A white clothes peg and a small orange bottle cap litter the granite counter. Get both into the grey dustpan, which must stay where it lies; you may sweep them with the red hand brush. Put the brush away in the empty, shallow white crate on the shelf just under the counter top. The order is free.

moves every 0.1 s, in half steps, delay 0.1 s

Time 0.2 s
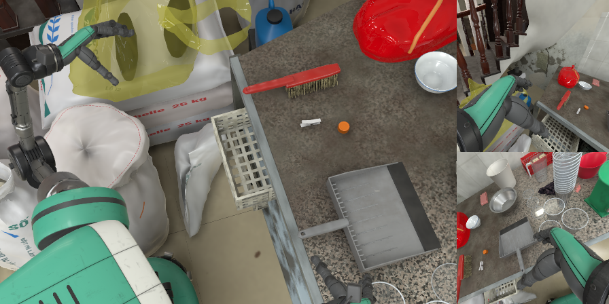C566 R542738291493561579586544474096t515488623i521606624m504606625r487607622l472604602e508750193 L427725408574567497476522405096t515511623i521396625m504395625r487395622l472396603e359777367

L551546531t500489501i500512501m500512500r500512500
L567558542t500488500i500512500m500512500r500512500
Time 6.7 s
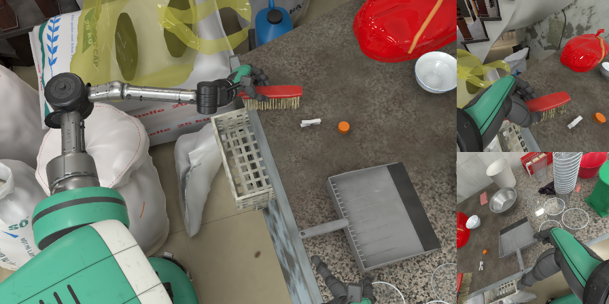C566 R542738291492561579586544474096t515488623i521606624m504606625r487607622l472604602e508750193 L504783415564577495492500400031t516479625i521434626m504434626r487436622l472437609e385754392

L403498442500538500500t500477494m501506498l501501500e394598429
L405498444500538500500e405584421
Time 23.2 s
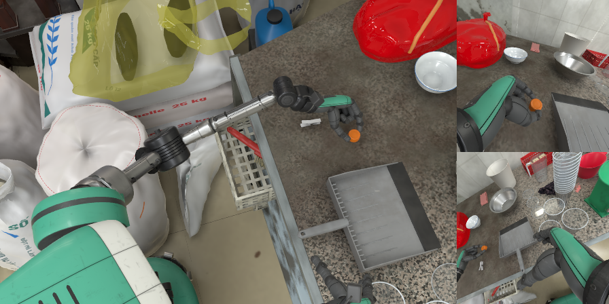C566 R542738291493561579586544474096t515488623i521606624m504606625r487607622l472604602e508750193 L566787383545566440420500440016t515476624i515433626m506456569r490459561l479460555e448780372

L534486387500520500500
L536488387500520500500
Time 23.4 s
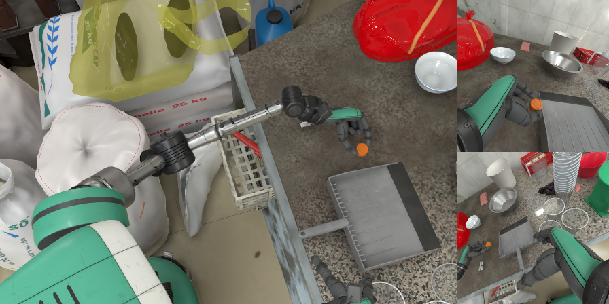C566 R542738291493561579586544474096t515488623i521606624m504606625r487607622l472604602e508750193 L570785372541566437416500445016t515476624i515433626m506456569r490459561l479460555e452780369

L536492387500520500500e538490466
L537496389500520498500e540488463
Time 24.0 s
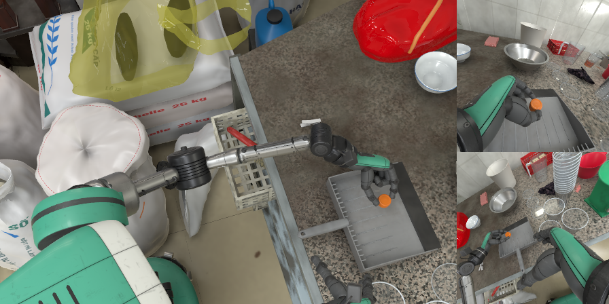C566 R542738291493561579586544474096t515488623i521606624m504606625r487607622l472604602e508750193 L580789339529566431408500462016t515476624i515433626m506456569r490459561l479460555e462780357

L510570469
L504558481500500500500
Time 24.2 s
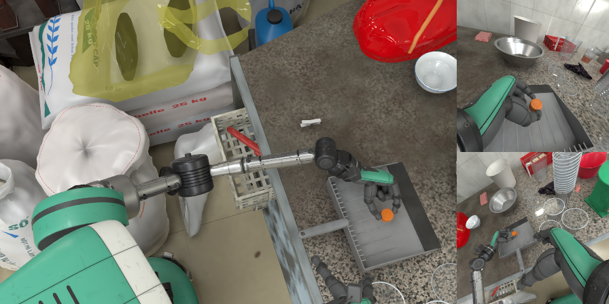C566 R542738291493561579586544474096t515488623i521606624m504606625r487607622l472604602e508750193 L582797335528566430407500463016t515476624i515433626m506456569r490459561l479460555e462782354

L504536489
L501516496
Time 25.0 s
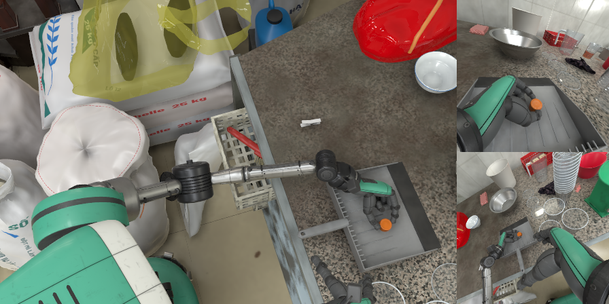C566 R542738291493561579586544474096t515488623i521606624m504606625r487607622l472604602e508750193 L582803333528566430407500463016t515476624i515433626m506456569r490459561l479460555e462783352

L500496500t501500500i500501500
L500494500t500501500i500499500
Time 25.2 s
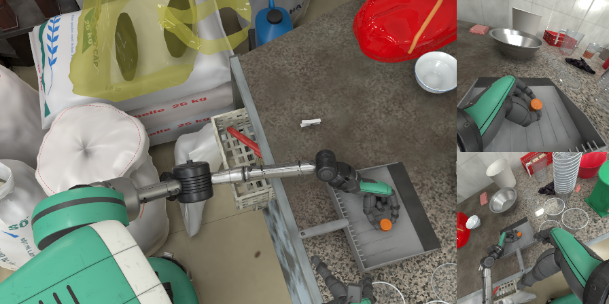C566 R542738291493561579586544474096t515488623i521606624m504606625r487607622l472604602e508750193 L582803333528566430407500463017t515476625i515433626m506456569r490459561l479460555e462783352

L500490500t500502500i500498500
L498474500t500502500i500497500
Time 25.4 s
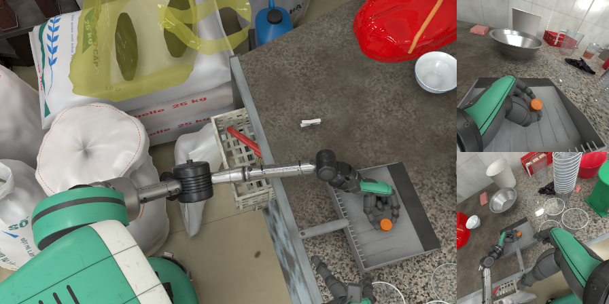C566 R542738291493561579586544474096t515488623i521606624m504606625r487607622l472604602e508750193 L582802333528566430407500463018t515477625i515432626m506456569r490459561l479460555e462783353

L496450501t500503500i500497500
L488426511500494500500t500504500i500494500m500500502r500500502l500500502
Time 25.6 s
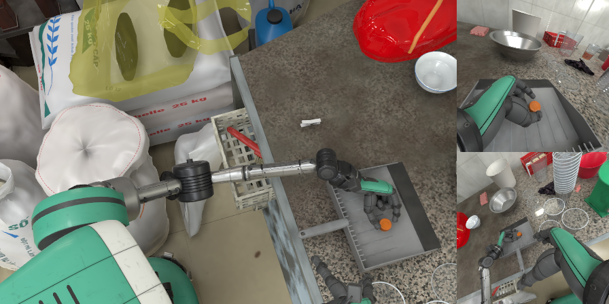C566 R542738291493561579586544474096t515488623i521606624m504606625r487607622l472604602e508750193 L582798333528566430407500463021t515478625i515430626m506456569r490459561l479460555e462782353

L476416525500486500500t500502500m500501503l500501502
L462436542500476502500m500501504r500501503l500501503
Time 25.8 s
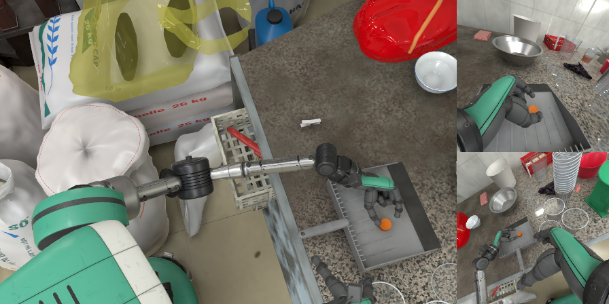C566 R542738291493561579586544474096t515488623i521606624m504606625r487607622l472604602e508750193 L580788336533566432410500457025t515481625i515426626m506457571r490459563l479461557e461782356

L448466555500466502500r500500502
L443492560500462502500m500499503r500500502l500500502e438532545
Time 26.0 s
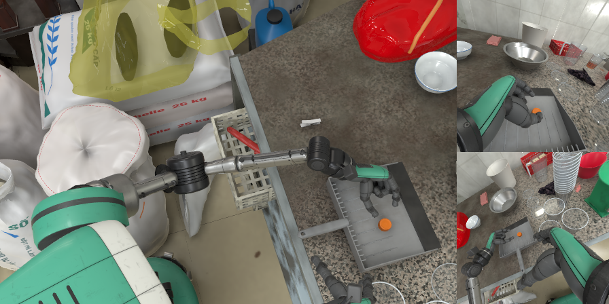C566 R542738291493561579586544474096t515488623i521606624m504606625r487607622l472604602e508750193 L576785341539566436414500449025t515481625i515425626m506457572r490460564l478461558e456784361

L443500560500462500500m500499502r500500502
L447504560498462502500
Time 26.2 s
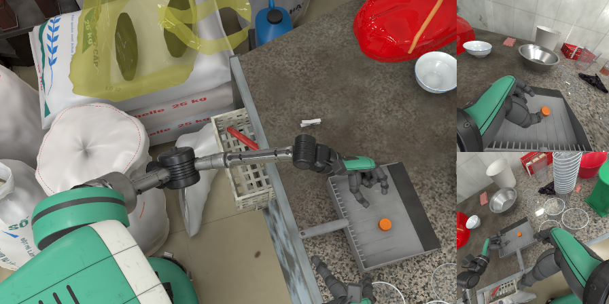C566 R542738291492561579586544474096t515488623i521606624m504606625r487607622l472604602e508750193 L570785347547566442422500437025t515481625i515425626m506456574r490460565l478461559e450787365

L447504560498462502500
L447504560500462502500
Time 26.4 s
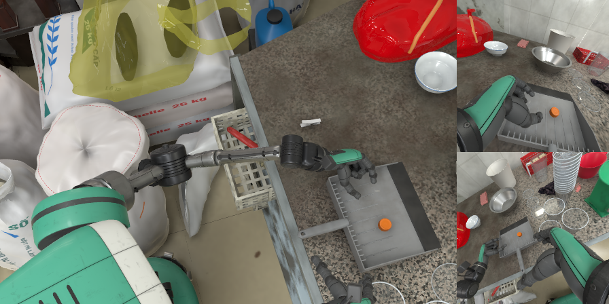C566 R542738291493561579586544474096t515488623i521606624m504606625r487607622l472604602e508750193 L565785353554566448431500427025t515481625i515425626m506456574r490460566l478461559e444790367

L447506560500462502500
L449506559500462502500
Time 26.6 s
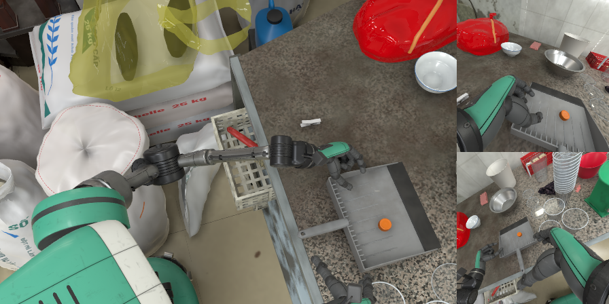C566 R542738291493561579586544474096t515488623i521606624m504606625r487607622l472604602e508750193 L560786360561566456442500419025t515481625i515425626m506456574r490460566l478461559e440792368

L450506557500462502500
L450504557500462502500
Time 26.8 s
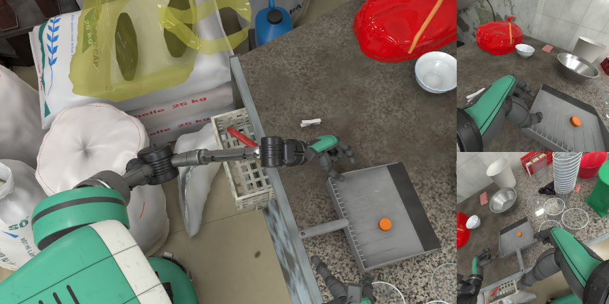C566 R542738291493561579586544474096t515488623i521606624m504606625r487607622l472604602e508750193 L555786366566567465453500412025t515481625i515425626m506456574r490460566l478461559e436794369

L449506559500460502500e469508508
L449506559500460502500
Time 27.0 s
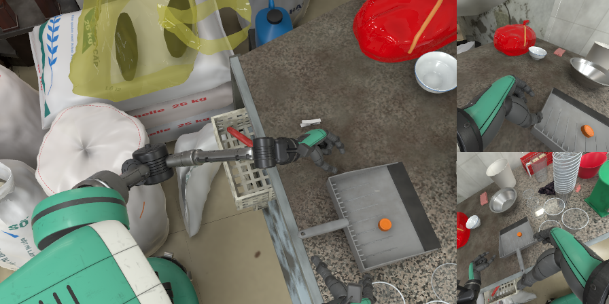C566 R542738291493561579586544474096t515488623i521606624m504606625r487607622l472604602e508750193 L550786372570567474466500406025t515481625i515425626m506456574r490460566l478461559e432795370

L449506559500460502500
L451506561500462502500
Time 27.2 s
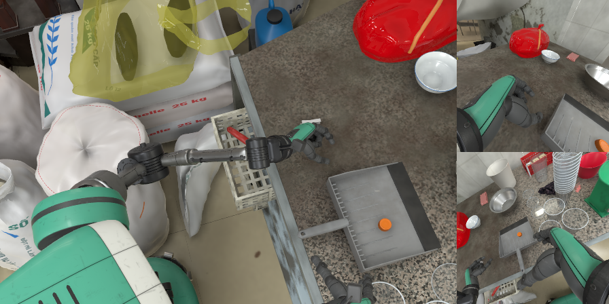C566 R542738291493561579586544474096t515488623i521606624m504606625r487607622l472604602e508750193 L545786378573567484479500402025t515481625i515425626m506456574r490460566l478461559e429796370

L451508561500462502500
L450510565501462504500
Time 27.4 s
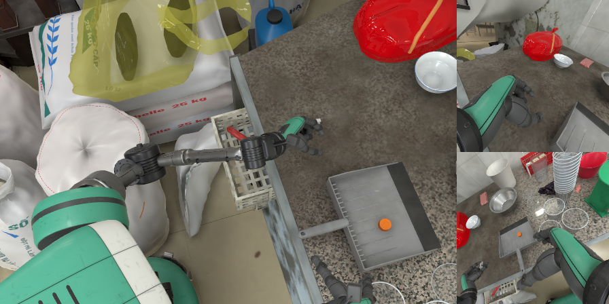C566 R542738291493561579586544474096t515488623i521606624m504606625r487607622l472604602e508750193 L540787385574567494492500400025t515481625i515425626m506456574r490460566l478461559e427797370

L452518567499462504500e481502506
L460524567500468502500e481500508
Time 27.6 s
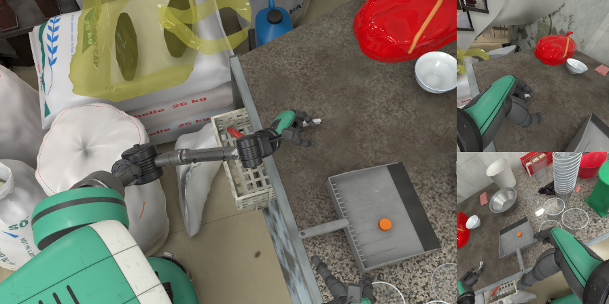C566 R542738291493561579586544474096t515488623i521606624m504606625r487607622l472604602e508750193 L534788392574568503505500400025t515481625i515425626m506456574r490460566l478461559e425797371

L472534563500474502500e482502504
L487536547500484502500
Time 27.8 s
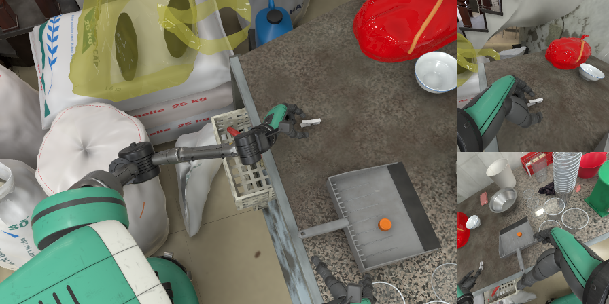C566 R542738291493561579586544474096t515488623i521606624m504606625r487607622l472604602e508750193 L531791398573568510514500401025t515481625i515425626m506456574r490460566l478461559e423797371

L496532533
L501520516500498500500
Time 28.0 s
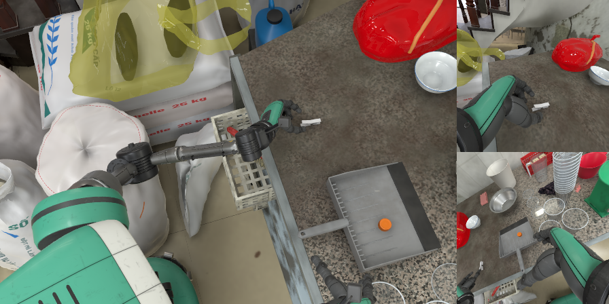C566 R542738291493561579586544474096t515488623i521606624m504606625r487607622l472604602e508750193 L531795402572568512517500401025t515481625i515425626m506456574r490460566l478461559e422797371

hold
hold
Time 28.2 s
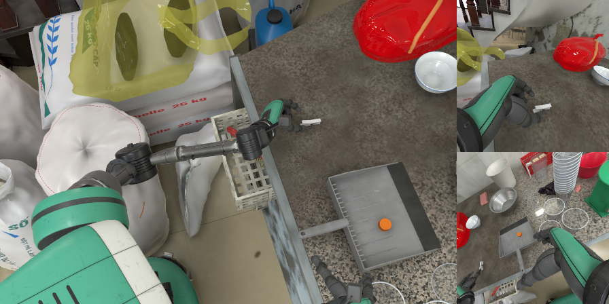C566 R542738291493561579586544474096t515488623i521606624m504606625r487607622l472604602e508750193 L531796403572568513517500402025t515481625i515425626m506456574r490460566l478461559e422798371

hold
L515508501t500494500i500508500
L529520502
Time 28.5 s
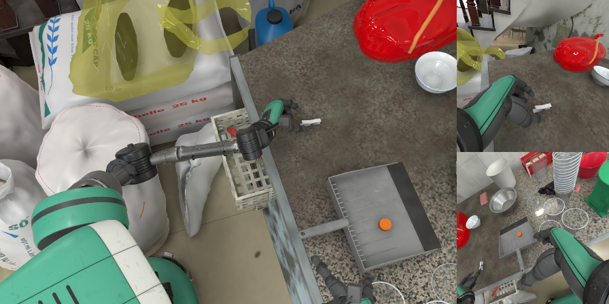C566 R542738291493561579586544474096t515488623i521606624m504606625r487607622l472604602e508750193 L532796403572568513517500402024t515480625i515426626m506456574r490460566l478461559e423798371

L535530501i500508499
L531532502t500495500i500508499
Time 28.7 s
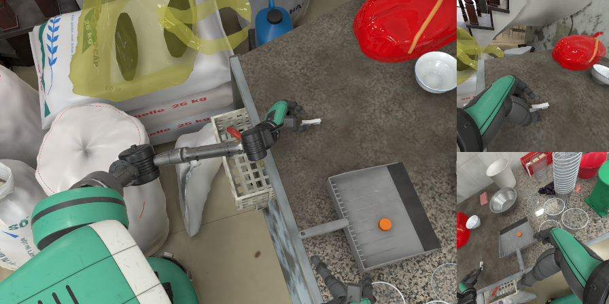C566 R542738291493561579586544474096t515488623i521606624m504606625r487607622l472604602e508750193 L535799403572568513517500402016t515475625i515432626m506456574r490460566l478461559e425798369

L523528502t500495500i500507500
L517522503t500495500i500505500
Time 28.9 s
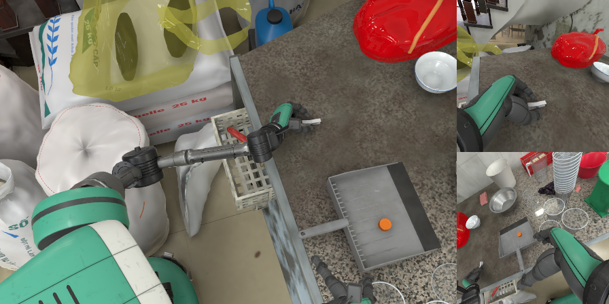C566 R542738291493561579586544474096t515488623i521606624m504606625r487607622l472604602e508750193 L538803404572568513517500401010t515472625i515437626m506456574r490460566l478461559e427798368

L509512502t500495500i501506500
Lt500495500i501507500
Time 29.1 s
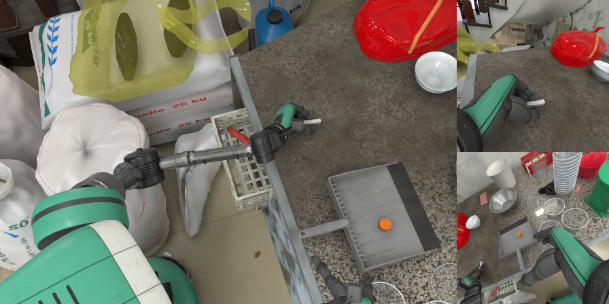C566 R542738291493561579586544474096t515488623i521606624m504606625r487607622l472604602e508750193 L539804404572568513517500401007t515470625i515439626m506456574r490460566l478461559e428799368

Lt500495500
Lt500494500i501506500
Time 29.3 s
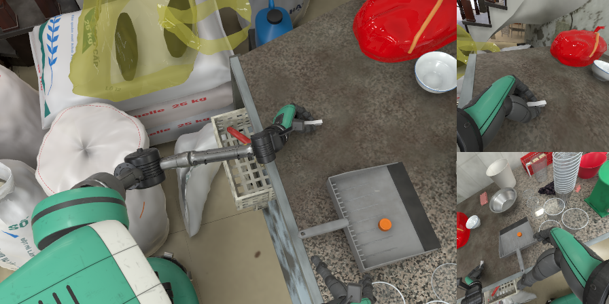C566 R542738291493561579586544474096t515488623i521606624m504606625r487607622l472604602e508750193 L539804404572568513517500401003t515467625i516443626m506456574r490460566l478461559e428799368

Lt500497499i500504499
Lt500494498i501508497m500500497r500500498l501500499
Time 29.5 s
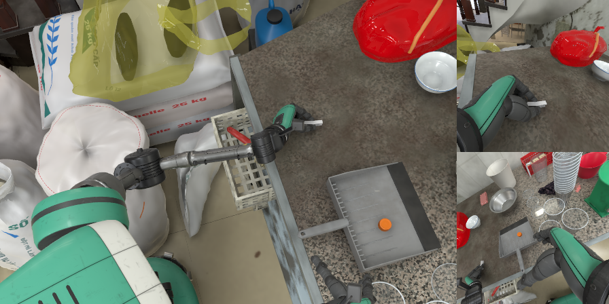C566 R542738291493561579586544474096t515488623i521606624m504606625r487607622l472604602e508750193 L539804404572568513517500401002t515467625i516443627m506456574r490460566l478461559e428799368

Lr500500497l501500497
Lt501490497i502509497m500500497
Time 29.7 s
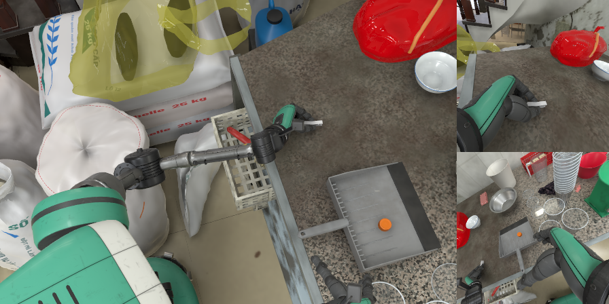C566 R542738291493561579586544474096t515488623i521606624m504606625r487607622l472604602e508750193 L539804404572568513517500401002t515467625i516444626m506456572r490460564l479461558e428799368

Li501508498m500500497r500500497
Lt501491498m500500497r500500497l500500498
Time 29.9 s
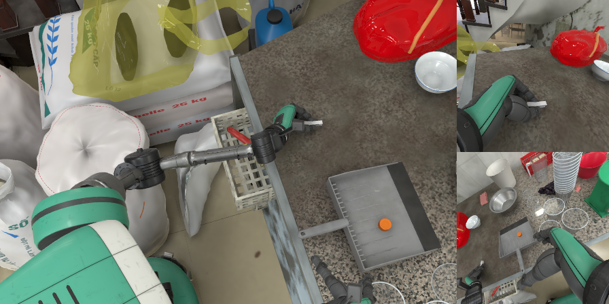C566 R542738291493561579586544474096t515488623i521606624m504606625r487607622l472604602e508750193 L539804404572568513517500401001t515466625i516444626m506456571r490460563l479461556e428799368

hold
L503486495i502509497m500500497r500499498l500499498
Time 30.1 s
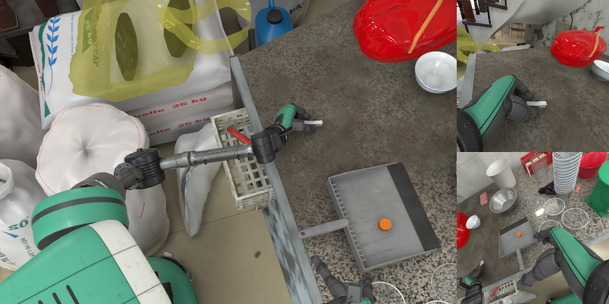C566 R542738291493561579586544474096t515488623i521606624m504606625r487607622l472604602e508750193 L539804404572568513517500401001t515466625i516444626m506456569r491460561l479461555e428799368

L507460486e518488507
L517434472500502502500
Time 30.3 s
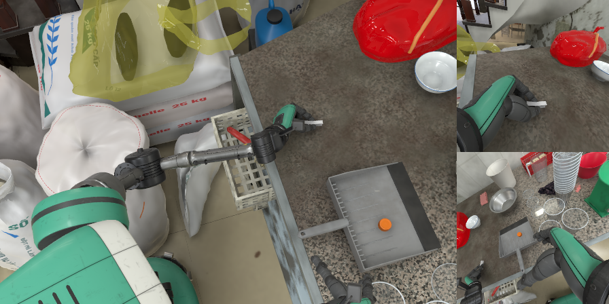C566 R542738291493561579586544474096t515488623i521606624m504606625r487607622l472604602e508750193 L540801403572568513517500401002t515467625i517444626m506456567r491459560l479460554e429798368

L528420456501504504500r499499499
L542424436500510508500
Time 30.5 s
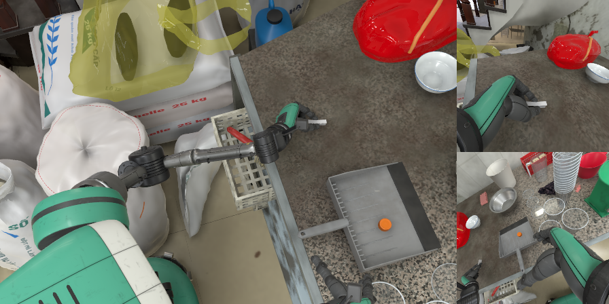C566 R542738291493561579586544474096t515488623i521606624m504606625r487607622l472604602e508750193 L542793399571569512516500401002t515467625i517444626m506456567r490459560l479460554e434796368

L552440422500514512500
L558460413501518514500
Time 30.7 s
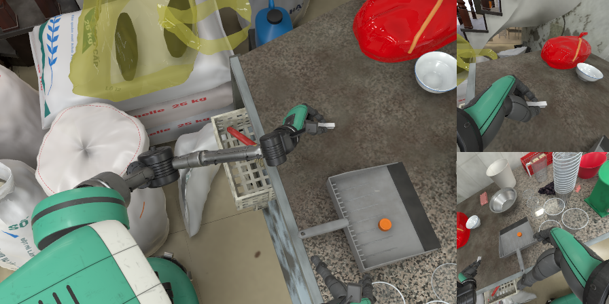C566 R542738291493561579586544474096t515488623i521606624m504606625r487607622l472604602e508750193 L548787391569572508512501401002t515467625i517444626m506456567r490459559l479460554e442793366

L563474406501520516500e571468469
L565480405501520516500e571462465
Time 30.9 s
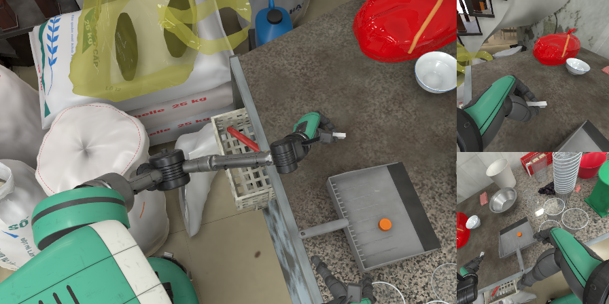C566 R542738291493561579586544474096t515488623i521606624m504606625r487607622l472604602e508750193 L554785382565576504505501400002t515467625i517444626m506456567r490459559l479460554e449790362

L565482405502520518500
L564486403499522516500
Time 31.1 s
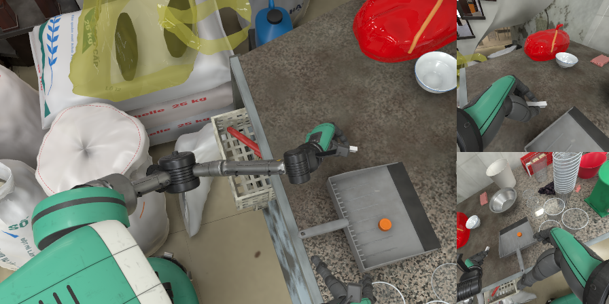C566 R542738291493561579586544474096t515488623i521606624m504606625r487607622l472604602e508750193 L561783372561579500498502400002t515467625i517444626m506456567r490459559l479460554e456786358

L564492403499522516500
L559512409501518514500
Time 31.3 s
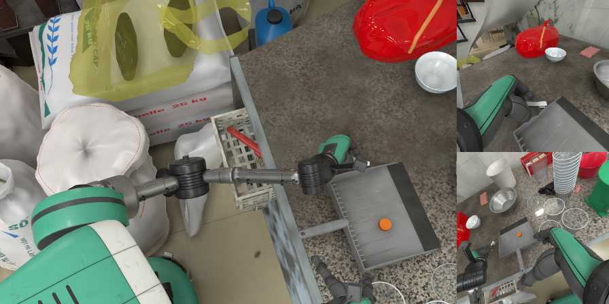C566 R542738291493561579586544474096t515488623i521606624m504606625r487607622l472604602e508750193 L567782362556583495490501400002t515467625i517444626m506456567r490459559l479460554e463782353

L553538418500514512500
L542562436500510508500
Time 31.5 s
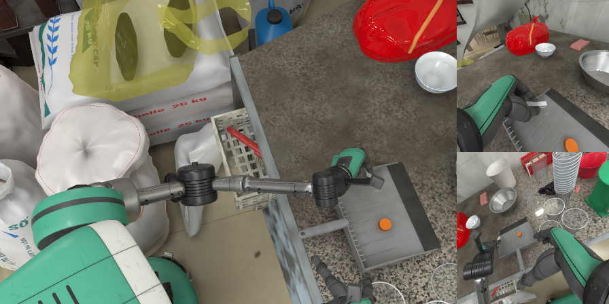C566 R542738291493561579586544474096t515488623i521606624m504606625r487607622l472604602e508750193 L573786353551586493485501401002t515467625i517444626m506456567r490459559l479460554e467779347

L528572458
L515568474500502500500e499512486
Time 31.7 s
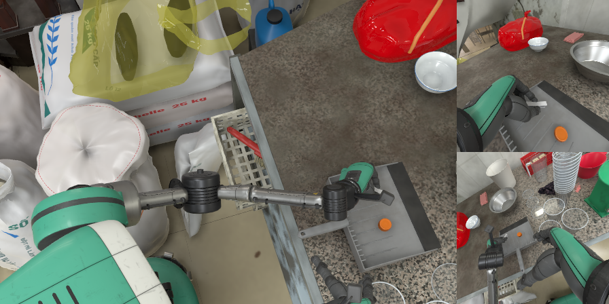C566 R542738291493561579586544474096t515488623i521606624m504606625r487607622l472604602e508750193 L576793348549587492483500402002t515467625i517444626m506456567r490459559l479460554e468780343

L509558484t502491498
L505536493
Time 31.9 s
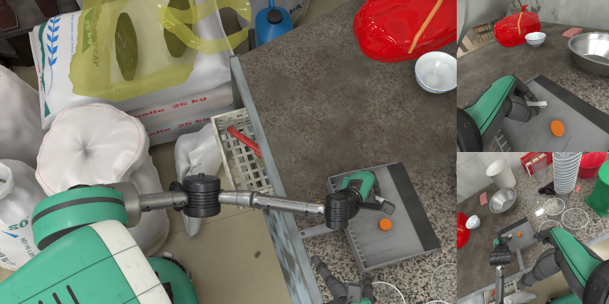C566 R542738291493561579586544474096t515488623i521606624m504606625r487607622l472604602e508750193 L577799347549587492482501402002t515467625i517444626m506456567r490459559l479460554e468781343

L501518496
L500502500
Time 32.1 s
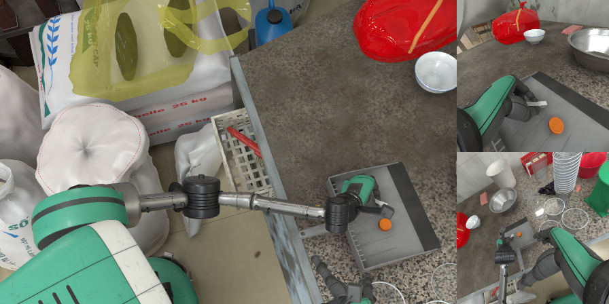C566 R542738291493561579586544474096t515488623i521606624m504606625r487607622l472604602e508750193 L577801346549587491482500402002t516467625i517444626m506456567r490459559l479460554e468781342

hold
hold
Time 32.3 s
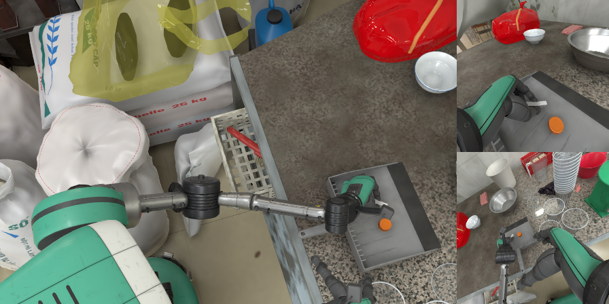C566 R542738291493561579586544474096t515488623i521606624m504606625r487607622l472604602e508750193 L578801346549586491482500402002t516467625i517444626m506456567r490459559l479460554e468781342

hold
Lt501493498i500506498
